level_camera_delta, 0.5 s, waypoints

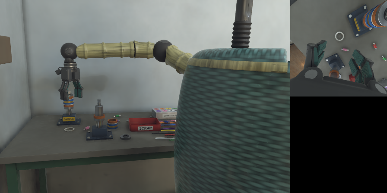R -378 243 1151, 1 100 -1, 53 1 85, 78. Base. Camera 433, 1 20 98, 100 -3 0

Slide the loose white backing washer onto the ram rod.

R476634510501500501500 B500500500
